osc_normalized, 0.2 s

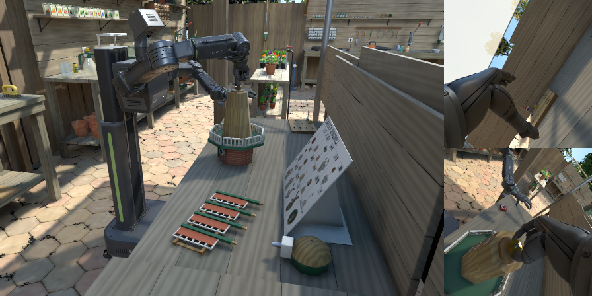R 532 -104 345, 0 0 -100, -2 100 0, 10, tips 5 24 104, 19 55 106, 5 37 58, -8 34 53, -18 34 48. L 537 323 170, 72 22 -66, -69 22 -68, 81, tips 13 19 98, 17 -97 101, 3 -98 100, -11 -98 98, -24 -96 80. Base. Camera 716 -1383 582, -18 91 -38, 98 19 0

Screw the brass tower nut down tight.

[0.000, 0.000, 0.000, 0.000, 0.000, 0.000, 1.00, 0.010, 0.005, -0.006, -0.008, 0.003, 0.006, 0.000, 0.000, 0.000, 0.000, 0.000, 0.000, 0.000, 0.000, 0.000, 0.000, 0.000, 0.000, 0.000, 0.000, 0.000, -1.00, 0.000, 0.000, 0.000, 0.000, 0.000, 0.000, 0.000, 0.000, 0.000, 0.000, 0.000, 0.000, 0.000, 0.000, 0.000, 0.000, 0.000, 0.000]
